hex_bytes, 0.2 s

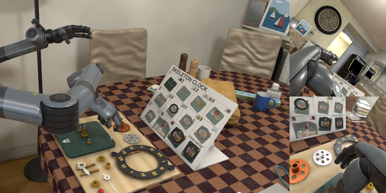R -73 645 1026, 11 95 28, 89 4 -46, 55, tips 17 11 124, 27 83 125, 6 83 125, -13 40 66. L -257 378 1305, 76 3 -65, -63 30 -72, 96, tips 17 13 122, 29 -106 123, 6 -107 125, -18 -107 121. Base. Camera 736, 5 44 90, 99 -11 0

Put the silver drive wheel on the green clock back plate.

84786081C80A79C774A267FE8438007F779680080079C801800800800800800800800800800000800800800800800800800800800800800800800800800
